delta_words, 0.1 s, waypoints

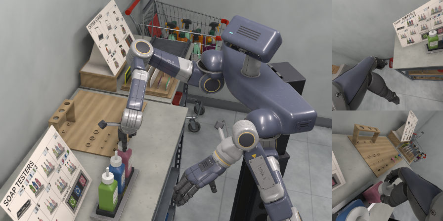R -99 1102 1330, 0 100 0, -18 0 98, 37, tips 15 19 125, 24 72 125, 6 72 125, -10 43 56, -22 42 50. L 143 905 889, 0 100 0, 96 0 29, 96, tips 15 12 123, 21 -106 124, 4 -106 125, -13 -107 122, -28 -104 102. Base. Camera 1286, 4 57 82, 100 -6 0

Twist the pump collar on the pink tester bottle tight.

R down 1 ccw 32 open 12t500494500i500507500m500507500r500499501l501498502 L right 0 tipaway 0 B500500500
